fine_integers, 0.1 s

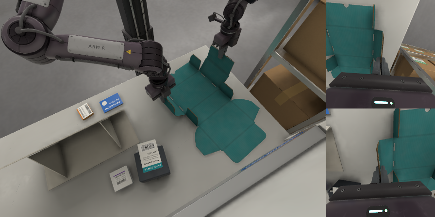R 412 -191 113, 8 4 -100, 0 100 4, 2. L 413 146 152, 7 -3 -100, 0 100 -3, 2. Base. Camera 710 -378 734, -38 23 -90, 61 79 -6
41167,-19096,11318,72,30652,670,228,41330,14555,15151,54,30684,-485,221,0,0,0

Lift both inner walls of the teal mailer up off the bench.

41164,-19071,11257,66,30706,507,3028,41320,14570,15169,54,30694,-474,3021,-1,-4,-1
